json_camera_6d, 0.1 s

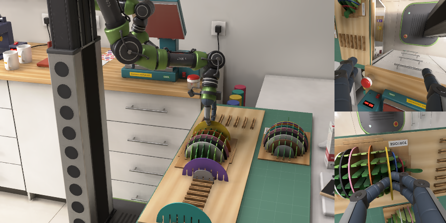R 165 38 1756, 5 87 49, 30 -48 83, 0, tips 0 -7 145, 12 8 146, -12 8 146. L -90 -222 2006, 31 90 30, -90 19 38, 126, tips 0 75 145, 12 -74 147, -12 -74 147. Base. Camera 859, -2 -92 -40
{"right": {"position": [0.165, 0.038, 1.756], "rotation": [-0.953, -0.105, 0.283, 0.298, -0.480, 0.825], "gripper": 0.000, "thumb": [0.000, -0.007, 0.145], "index": [0.012, 0.008, 0.146], "middle": [-0.012, 0.008, 0.146]}, "left": {"position": [-0.090, -0.222, 2.006], "rotation": [-0.291, 0.388, -0.875, -0.905, 0.186, 0.383], "gripper": 0.126, "thumb": [0.000, 0.075, 0.145], "index": [0.012, -0.074, 0.147], "middle": [-0.012, -0.074, 0.147]}, "base": [0.000, 0.000, 0.000]}

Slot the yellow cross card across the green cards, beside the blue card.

{"right": {"position": [0.165, 0.053, 1.763], "rotation": [-0.953, -0.102, 0.284, 0.298, -0.481, 0.825], "gripper": 0.000, "thumb": [0.000, 0.009, 0.136], "index": [0.012, -0.006, 0.139], "middle": [-0.012, -0.007, 0.139]}, "left": {"position": [-0.090, -0.222, 2.006], "rotation": [-0.291, 0.387, -0.875, -0.905, 0.186, 0.383], "gripper": 0.126, "thumb": [0.000, 0.075, 0.145], "index": [0.012, -0.074, 0.147], "middle": [-0.012, -0.074, 0.147]}, "base": [0.000, 0.000, 0.000]}
